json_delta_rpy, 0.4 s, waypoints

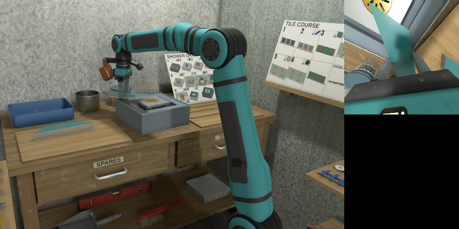R 794 138 131, 0 0 -100, -73 69 0, 59. Camera -466 682 517, 79 -51 -34, -53 -85 3

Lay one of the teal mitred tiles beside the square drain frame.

{"arm": {"position": {"x": 14.3, "y": -87.0, "z": -1.8}, "rotation": {"roll": 0.2, "pitch": 0.0, "yaw": 39.1}, "grip": 0.44}}
